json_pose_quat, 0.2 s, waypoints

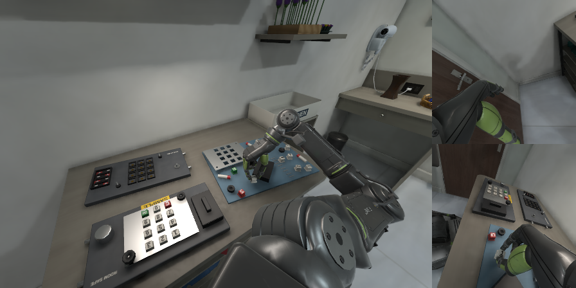R 192 -472 56, -14 16 -98, 76 65 0, 5, tips 15 32 124, 16 60 125, 6 44 67, -9 40 59, -21 39 54. L 383 444 227, 0 0 -100, -100 0 0, 96, tips 15 12 123, 21 -106 124, 4 -106 125, -13 -107 122, -28 -104 102. Base. Head -54 35. Camera 70 -72 476, 48 -66 -58, -81 -58 0
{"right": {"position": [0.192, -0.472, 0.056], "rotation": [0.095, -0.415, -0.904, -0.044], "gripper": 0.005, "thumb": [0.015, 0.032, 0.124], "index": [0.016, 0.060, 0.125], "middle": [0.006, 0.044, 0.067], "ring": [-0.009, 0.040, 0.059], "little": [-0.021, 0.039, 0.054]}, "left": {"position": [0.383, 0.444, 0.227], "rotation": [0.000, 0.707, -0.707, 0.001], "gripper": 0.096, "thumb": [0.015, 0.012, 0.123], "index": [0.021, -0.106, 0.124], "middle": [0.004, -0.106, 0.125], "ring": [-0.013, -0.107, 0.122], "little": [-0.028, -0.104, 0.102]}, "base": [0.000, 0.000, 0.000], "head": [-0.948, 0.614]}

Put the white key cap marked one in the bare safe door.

{"right": {"position": [0.330, -0.412, 0.086], "rotation": [0.087, -0.577, -0.810, -0.059], "gripper": 0.000, "thumb": [0.016, 0.042, 0.122], "index": [0.017, 0.050, 0.122], "middle": [0.006, 0.045, 0.063], "ring": [-0.010, 0.042, 0.056], "little": [-0.021, 0.041, 0.051]}, "left": {"position": [0.384, 0.444, 0.227], "rotation": [0.001, 0.707, -0.707, 0.000]}, "base": [0.000, 0.001, 0.000]}
